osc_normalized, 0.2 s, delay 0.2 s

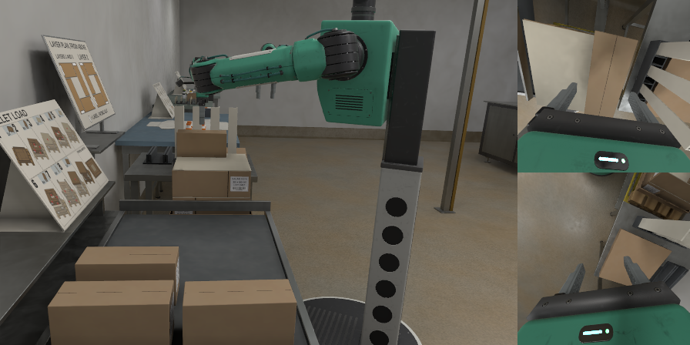R 550 -483 1112, 2 0 -100, 53 85 1, 75. L 667 -75 1034, 0 0 -100, 48 -88 0, 99. Base. Camera -154 1406 1267, 34 -90 -26, -93 -37 4

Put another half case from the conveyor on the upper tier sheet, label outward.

[0.000, 0.000, 0.000, 0.000, 0.000, 0.000, -0.36, -0.101, 0.294, 0.004, 0.001, -0.007, 0.278, -0.81, 0.000, 0.000, 0.000]
